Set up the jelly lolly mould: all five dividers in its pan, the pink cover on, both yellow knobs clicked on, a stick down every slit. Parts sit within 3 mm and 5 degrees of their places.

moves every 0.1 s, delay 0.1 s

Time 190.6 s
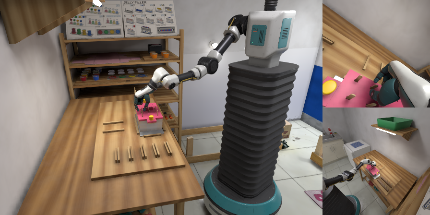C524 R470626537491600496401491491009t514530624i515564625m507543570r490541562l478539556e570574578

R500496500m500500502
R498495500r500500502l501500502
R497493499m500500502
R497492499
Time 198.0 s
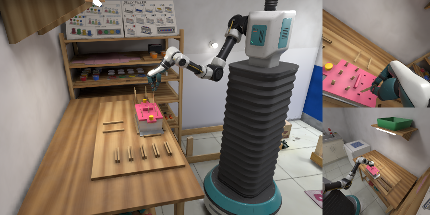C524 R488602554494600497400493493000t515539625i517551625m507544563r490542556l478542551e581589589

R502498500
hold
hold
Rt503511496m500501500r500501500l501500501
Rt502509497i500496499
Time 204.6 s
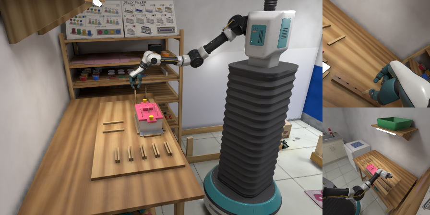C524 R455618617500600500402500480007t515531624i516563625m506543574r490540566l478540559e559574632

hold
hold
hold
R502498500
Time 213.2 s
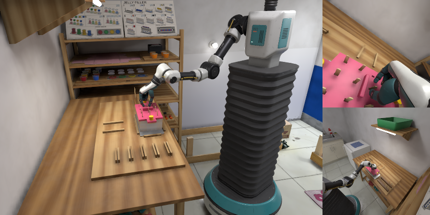C524 R476625552498600497400497493008t515530625i515564625m506543574r490540566l479539559e575584588

R500483501
R501481510
R501483521
R500489537501499500500
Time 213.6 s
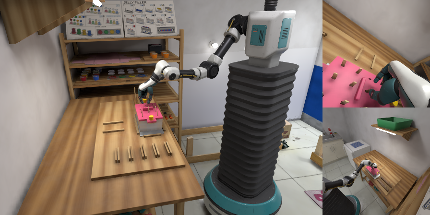C524 R475620553497600497400497493008t515530625i515564625m506543574r490540566l479539559e574584589

R499494549501498500500
R498498557501497499500
R498498557500497499500
R498498558500497499500
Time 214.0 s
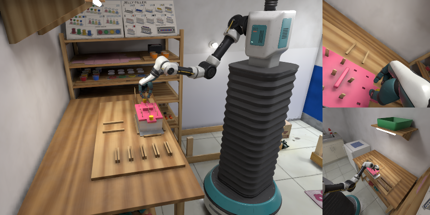C524 R475618570498600498400497491008t515530625i515564625m506543574r490540566l479539559e573588603

R499498558501497500500
R499497557501497500500
R499497557500497499500
R498498558500497499500
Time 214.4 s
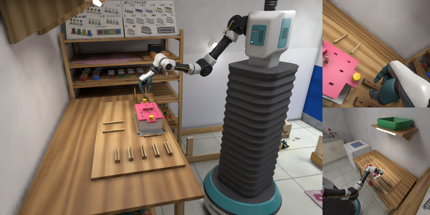C524 R474618593498600499401498487008t515530625i515564625m506543574r490540566l479539559e572588625

R498498558
R498498557501498500500
R498498554501497500500
R499499547
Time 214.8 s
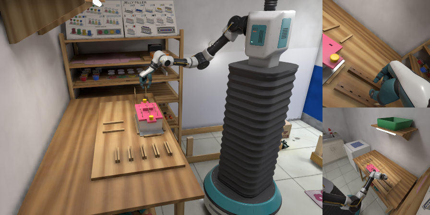C524 R472618615499600499401499484008t515530625i515564625m506543574r490540566l479539559e572580648

R500501538500498499500
R500505525
R500508514500499500500
R501506505
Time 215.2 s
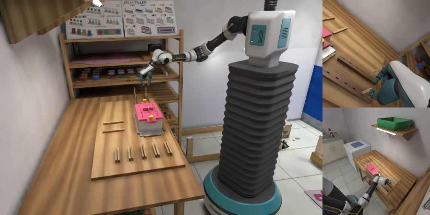C524 R472618630500600500402500481008t515530625i515564625m506543574r490540566l479539559e573571661

hold
hold
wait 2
R500499499
R500499498
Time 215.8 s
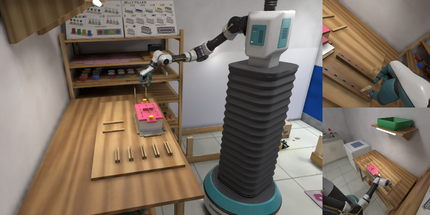C524 R472621633500600500402500480008t515530625i515564625m506543574r490540566l479539559e573571661

hold
hold
hold
R501505499t500505500i501496500
R501512499
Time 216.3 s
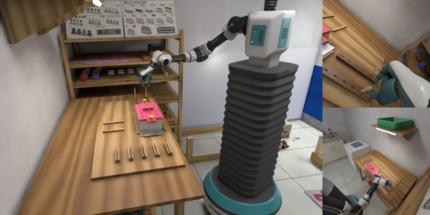C524 R471621632500600500402500480008t515530625i515564625m506543574r490540566l479539559e573572661

R501517498t500505500i501496500
R501516498t500505500i500496500
R501510498500501500500t500505500i500496500
Rt500505500i500496500
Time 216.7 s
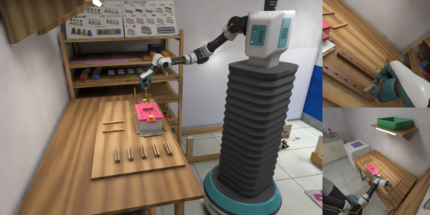C524 R471627632500600500402500480001t515535625i516559625m506543574r490540566l479539559e574575657

Rt499505500i500495500
Rt499505500i500495500
Rt500501500i501495500
R501497500t501505498i501496498
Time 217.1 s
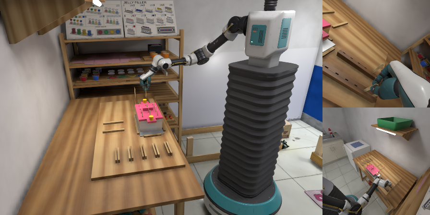C524 R471628632500600500402500481000t515540625i516555626m506543574r490540566l479539559e574576657

R501491500t501510496i501492496m500500497r500500497l500500498
R501483500t501511496
R501471499i501492497m500500497r500500497l501500497
R501464496m500500497r500500497
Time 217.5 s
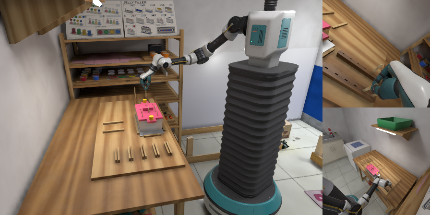C524 R471626632500600500402500481000t515542624i516554625m506543572r490540564l479539558e574575658

R501462486m500500497l501501498
R500466473i501491497m500500497r500500497l500500498
R499472458
R498478449m500500497r500501497l500500498
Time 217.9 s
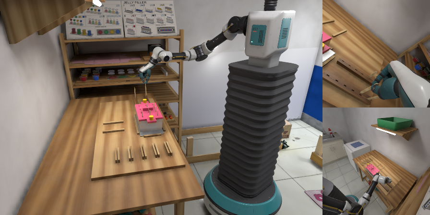C524 R471614629500600500402500481000t515542624i516554625m506544569r490540561l479540555e571571660

R498481444
R498481443
R498481443m500500497r500501498l500501498
R498482444
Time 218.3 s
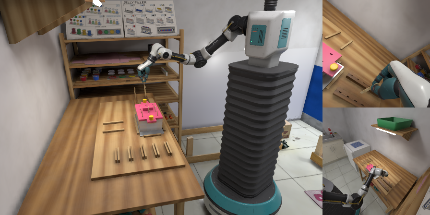C524 R470605607500600499402500481000t515542624i516554625m506544566r490541558l479540553e566579640

R499484443
R499486443500501501500m500501499r499501499l500501499
R499490443500503502500
R499493443499505503500
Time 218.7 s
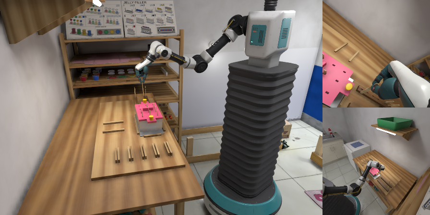C524 R469599585500600499402500481000t515542624i516554625m507544563r490542556l478541551e563581616

R500497442498506503500
R500498444498506503500
R499500448498506503500
R500502457499505503500
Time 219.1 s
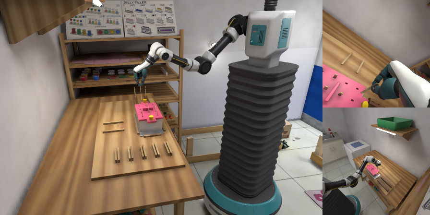C524 R468598563497600498401496488000t515542624i516554625m507545563r490542556l478542551e564578594

R501507472499503502500
R501510485
R501507495
hold
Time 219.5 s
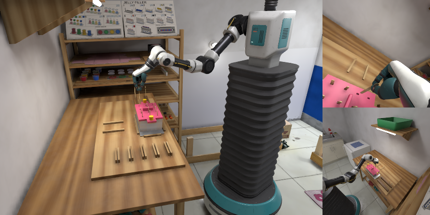C524 R468601550494600497400494493000t515542624i516554625m507545563r490542556l478542551e566575585

R502498500500500501500
R502498500
hold
Rt502508498i502491497r500501500l501500501
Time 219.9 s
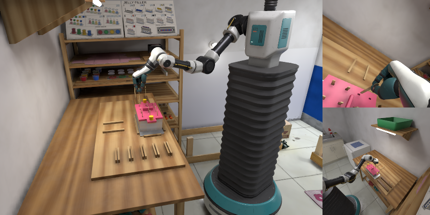C524 R467602550494600496400493493000t515542624i516554625m507545563r490542556l478542551e566575584

hold
hold
Rt501509497l501499501
hold
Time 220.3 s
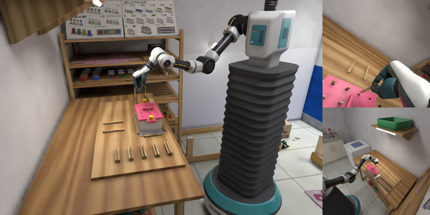C524 R467602550493600496400493493000t515542625i517554626m507545563r490543556l479542552e566575584

Rr500500499
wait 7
R502498501
hold
hold
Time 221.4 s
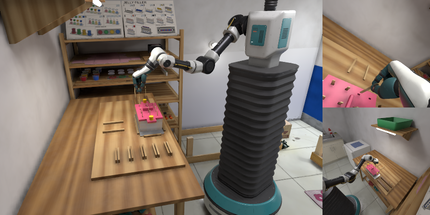C524 R468602550493600496400493493000t515542625i517554626m507545563r490543556l479541552e566575585

hold
R503501499501498501500
R504504498501497501500
R504507498
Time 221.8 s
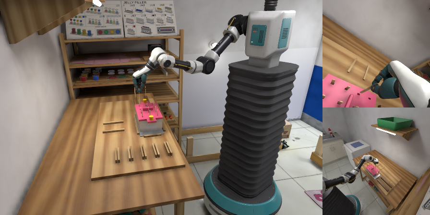C524 R468602550493600497401493492000t515542625i517554626m507545563r490543556l479541552e566576585

R503508499
R502509500
R502510500
R501514500
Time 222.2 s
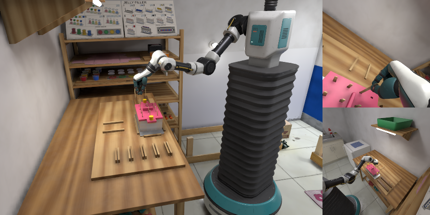C524 R468606550493600497401493490000t515542625i517554626m507545563r490543556l479541552e568577585

R501520500
R501528500
R501532499
R502531499
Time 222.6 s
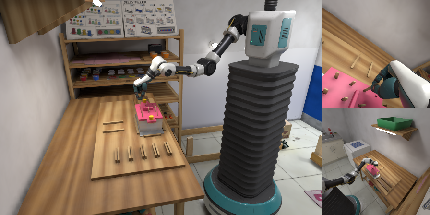C524 R468616550493600497401493490000t515542625i517554626m507545563r490543556l479541552e569578586

R502526499
R501517500
R501510500
R501503500
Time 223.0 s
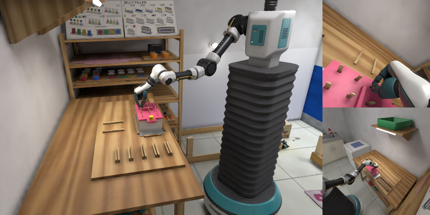C524 R468626549493600497401493490000t515542625i517554626m507545563r490543556l479541552e569579586

hold
hold
Rt501506498i501493498
Rt500502499i500498499
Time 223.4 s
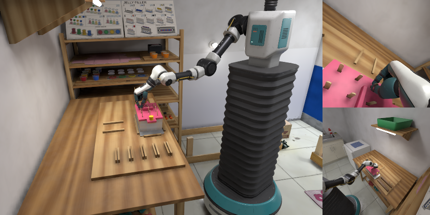C524 R468626549493600497401492490000t515542625i517554626m507545563r490543556l479541552e569579586

Rt500499500i500501500
Rt500497500i500503500
Rt500495500i500505500
Rt500488499i498510499m500498503r500498503l500499503
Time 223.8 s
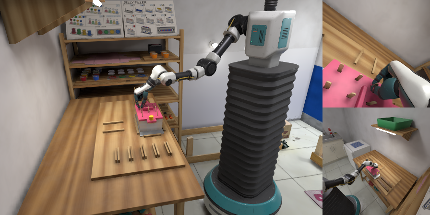C524 R468626549493600497401493490000t515540625i517556626m507545563r490543556l479541552e569579586

Rt500491500i498507500m500499507r500498506l500499504
Ri499504500m500500506r500500505l500499503
Rm500500503r500500502
Ri500499500m500500502r500500502l500500502
